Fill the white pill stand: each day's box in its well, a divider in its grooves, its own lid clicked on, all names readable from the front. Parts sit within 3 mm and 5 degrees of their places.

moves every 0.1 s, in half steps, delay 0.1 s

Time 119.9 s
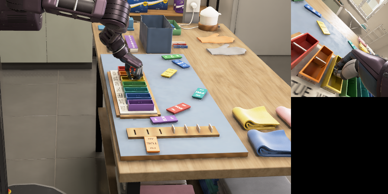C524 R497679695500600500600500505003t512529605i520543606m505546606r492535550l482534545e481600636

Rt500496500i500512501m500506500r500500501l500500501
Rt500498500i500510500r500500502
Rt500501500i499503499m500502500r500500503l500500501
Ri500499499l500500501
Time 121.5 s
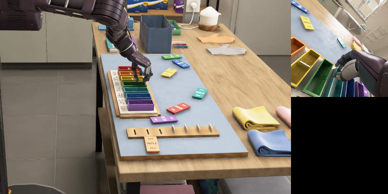C524 R506671672500600500600500508014t513526605i520553605m505553605r492534555l482533550e477591616

R540498400
R541498398500498500500
R540498400500496500500
R541498398498496499500
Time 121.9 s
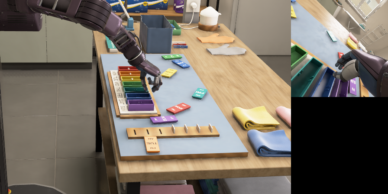C524 R514671651500600500599500510014t513526605i520553605m505553605r492534555l482533550e468590598

R541498398498496499500
R541498398
R541500398500498500500
R540500400500496500500
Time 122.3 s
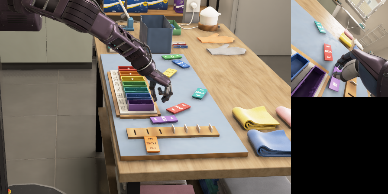C524 R523671630500600500599500513014t513526605i520553605m505553605r492534555l482533550e460589589

R540502400
R540510400498496499500
R535516414
R526520439498498499500
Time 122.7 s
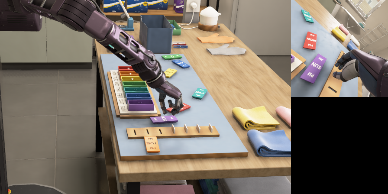C524 R531673609500600500599500516014t513526605i520553605m505553605r492534555l482533550e458587587

R515516466
R506508485
hold
hold
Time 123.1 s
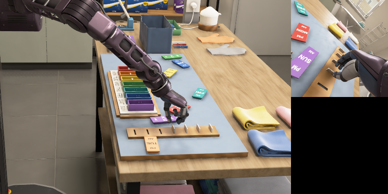C524 R534675602500600500599500516014t513526605i520553605m505553605r492534555l482533550e461588589

hold
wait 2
R496498505
hold
hold
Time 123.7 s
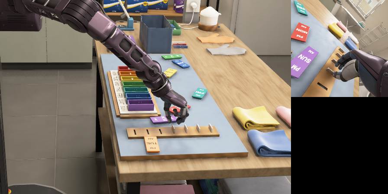C524 R534675603500600500599500516014t513526605i520553605m505553605r492534555l482533550e461588589

hold
R498508506501498498500
R498518509
R498522506
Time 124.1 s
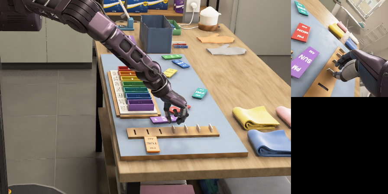C524 R534677603500600500599500517014t513526605i520553605m505553605r492534555l482533550e461590590

R498520503
R496518502500500500500e495526496
R496516502e495528494
R497510500
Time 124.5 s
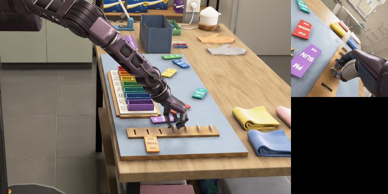C524 R534681603500600500599500517014t513526605i520553605m505553605r492534555l482533550e461594590

hold
hold
Rt500506500i500495500m500495500
hold
Rt500506500i500494500m500494500
